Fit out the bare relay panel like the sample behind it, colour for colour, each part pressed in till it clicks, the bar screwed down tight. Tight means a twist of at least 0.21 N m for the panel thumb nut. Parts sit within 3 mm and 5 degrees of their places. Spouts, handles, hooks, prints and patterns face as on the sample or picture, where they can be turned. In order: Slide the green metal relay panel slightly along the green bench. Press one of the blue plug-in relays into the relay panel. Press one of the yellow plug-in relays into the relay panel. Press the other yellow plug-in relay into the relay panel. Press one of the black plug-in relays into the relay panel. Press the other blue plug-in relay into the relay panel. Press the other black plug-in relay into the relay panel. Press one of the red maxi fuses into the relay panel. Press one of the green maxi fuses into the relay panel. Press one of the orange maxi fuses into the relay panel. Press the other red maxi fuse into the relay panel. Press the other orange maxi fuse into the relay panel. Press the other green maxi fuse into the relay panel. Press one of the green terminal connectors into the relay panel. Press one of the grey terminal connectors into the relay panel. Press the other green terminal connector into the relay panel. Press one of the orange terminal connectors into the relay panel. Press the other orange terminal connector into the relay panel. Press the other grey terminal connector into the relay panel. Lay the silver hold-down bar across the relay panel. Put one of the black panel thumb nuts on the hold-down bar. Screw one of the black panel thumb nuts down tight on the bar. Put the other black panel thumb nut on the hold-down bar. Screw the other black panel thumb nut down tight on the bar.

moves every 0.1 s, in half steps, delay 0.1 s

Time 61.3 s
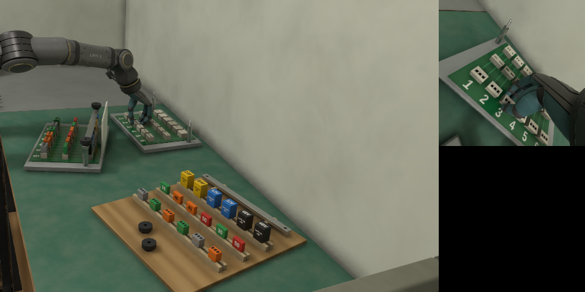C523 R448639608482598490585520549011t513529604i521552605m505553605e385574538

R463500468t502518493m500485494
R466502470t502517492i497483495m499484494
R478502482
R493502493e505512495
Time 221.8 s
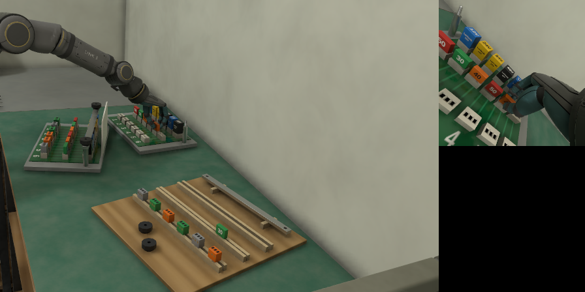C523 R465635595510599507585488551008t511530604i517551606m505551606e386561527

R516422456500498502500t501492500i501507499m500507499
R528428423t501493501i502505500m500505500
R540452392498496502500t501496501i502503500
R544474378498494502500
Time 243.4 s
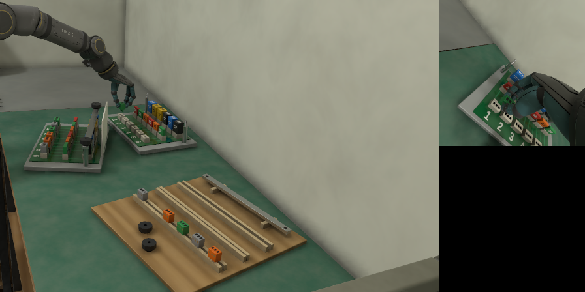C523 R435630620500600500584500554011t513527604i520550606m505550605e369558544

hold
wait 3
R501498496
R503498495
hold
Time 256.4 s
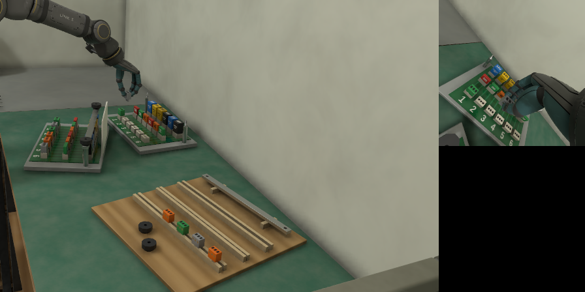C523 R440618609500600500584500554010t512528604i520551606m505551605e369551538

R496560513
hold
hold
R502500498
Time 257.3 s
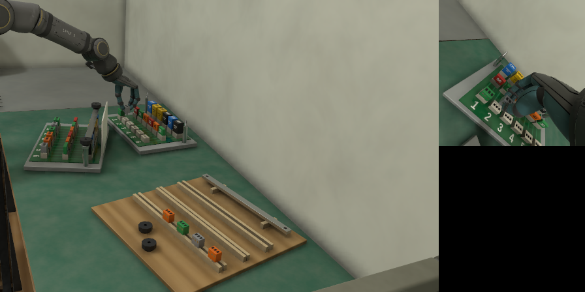C523 R439630612501600502584498554010t512528604i520551606m505551605e370554541

R500530498
hold
R502510498
hold
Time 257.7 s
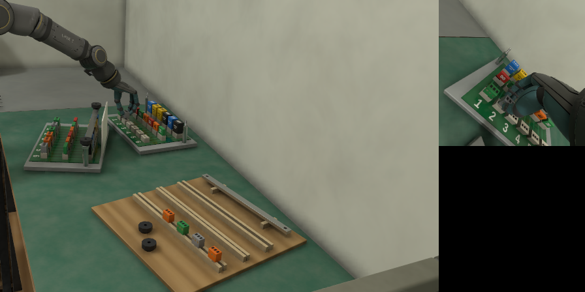C523 R439633612503600503584496554010t512528604i520551606m506551605e369555541

hold
Rt502511497i499494498m499494498
Rt502514495i499492497m499492497
R502510498t503524490i498487495m499487494
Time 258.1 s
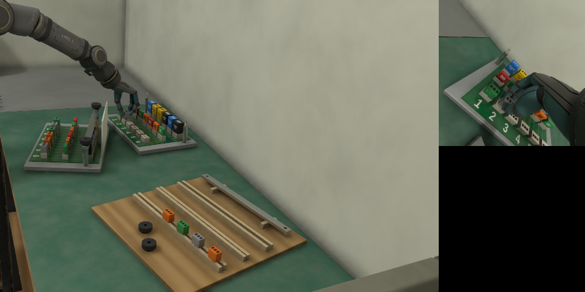C523 R439633612503600503584496554010t512528604i520551605m505551605e369555542

R502514498t505531484i498484493m499484492
R502520498t505532484
R502526498
R502530498
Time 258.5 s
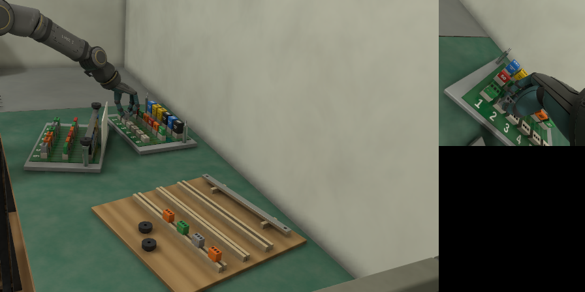C523 R439634612503600504584496554009t512529604i521550605m501550605e369556542

R502532498
R502528498
hold
hold
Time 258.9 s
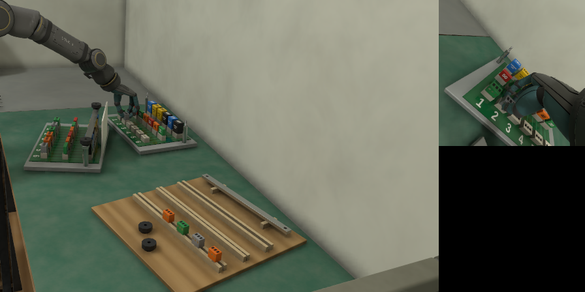C523 R439635613503600504584495554009t512528604i521549605m501549604e370556542

R502516498
R501506496
R501498496
R501494496t503526489i497489496m503488495
R502496498t501509498i499496499m501496499
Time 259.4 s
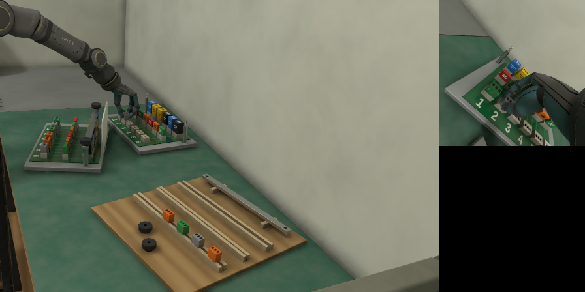C523 R439635612503600503584496554009t512528604i521550605m501549605e369556542

R502498498t500499500i500500499m499500500
Rt500499500i501501500m498501499
R501492496t500499499i500502499m499501499
R503466493t500498499i500502500m500502499
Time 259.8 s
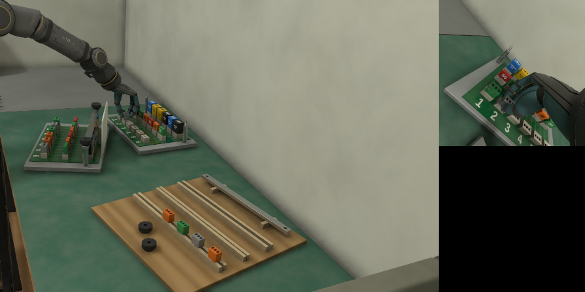C523 R439635612502600503584496554013t512526605i521552605m500551605e369556542

R505436485t500494500i500505500m500506500
R514414459t500492500i500508501m502510501
R525410428500498498500t500494500i499506500m502507500
R534424400m503503500
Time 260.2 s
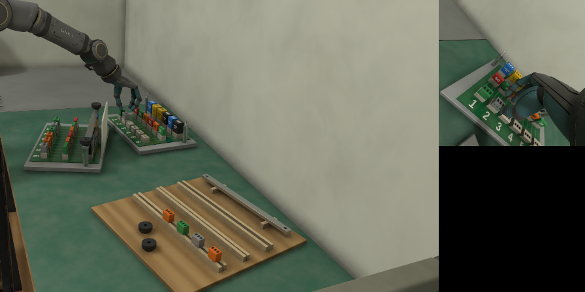C523 R441625609503600503584496554026t512520604i521558605m501559605e369549536

R541446382500496500500i499501500m503500500
R543472374
R546492369500496500500
R546504367m501500500
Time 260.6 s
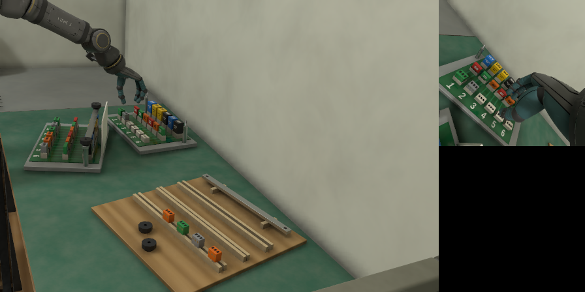C523 R447616589503600503583496555029t512518604i520560605m505560605e370541522

R548508367500496500500
R546512367498496500500
R548512367498496500500
R546512367498496500500
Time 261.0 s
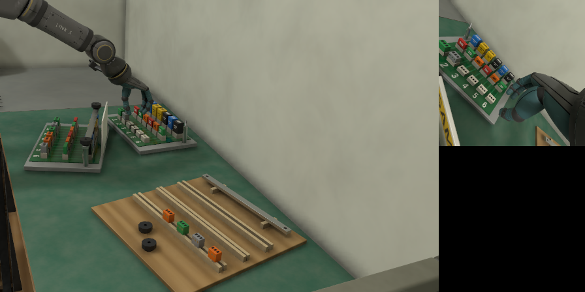C523 R455617567504600503582495557029t512518604i520560605m505560605e374539509

R548512367500496500500e525512410
R546512367500494500500
R548512367
R548512367500496500500
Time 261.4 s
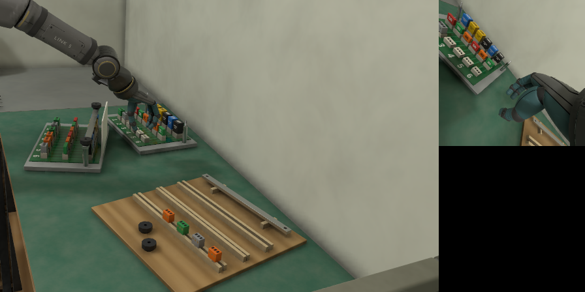C523 R463620544504600503580496560029t512518604i520560605m505560605e378541494

R546512367500496500500
R546514367
R546514367500496500500
R546514369
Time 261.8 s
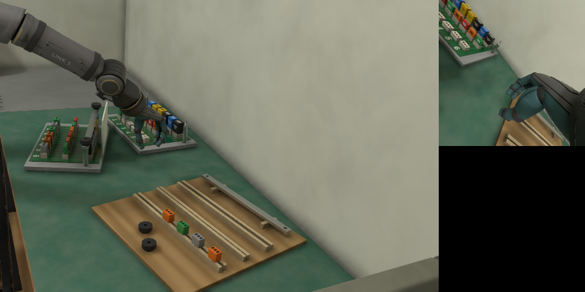C523 R471622522504600503579495561029t512518604i520560605m505560605e381547481

R546514367500496498500
R546516369
R545524373
R537536393500498500500
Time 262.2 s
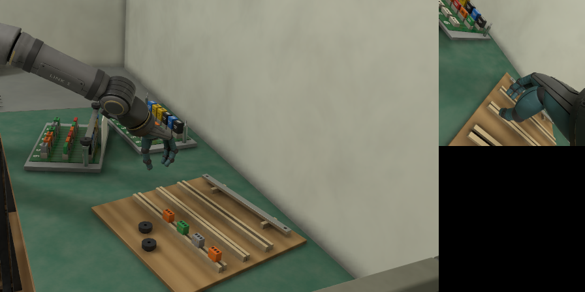C523 R479624499504600503577495563029t512518604i520560605m505560605e385557472

R527546419
R516538454
R508522480
hold
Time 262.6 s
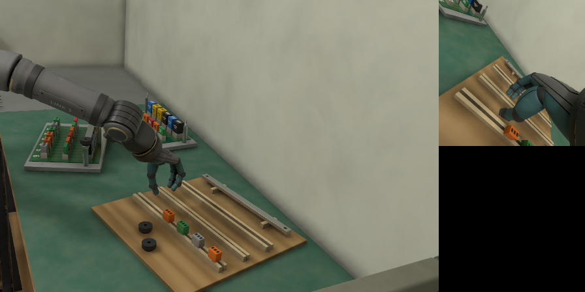C523 R484631486504600503577495564029t512518604i520560605m505560605e388565469

R500500500
hold
B500499500
B500490500
B500475501
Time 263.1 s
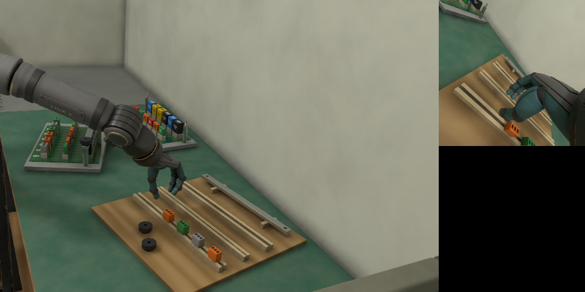C523 R484631485504600503577495564029t512518604i520560605m505560605e389565468

B500459501
B500450501
B500450501
B500458501
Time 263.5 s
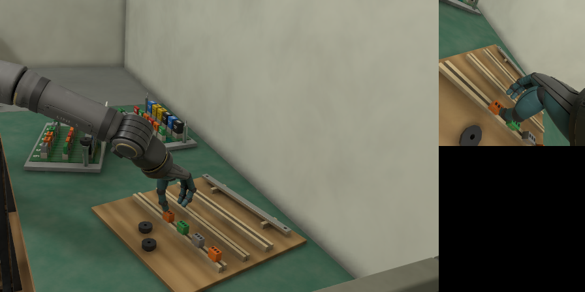C523 R493632469504600503577495564029t512518604i520560605m505560605e397565452

B500472501
hold
hold
hold
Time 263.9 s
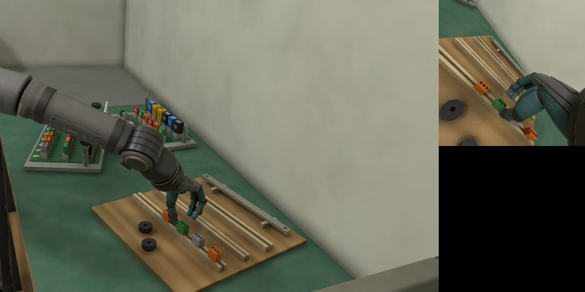C523 R496631463504600503577495564029t512518604i520560605m505560605e400565446

hold
hold
hold
hold
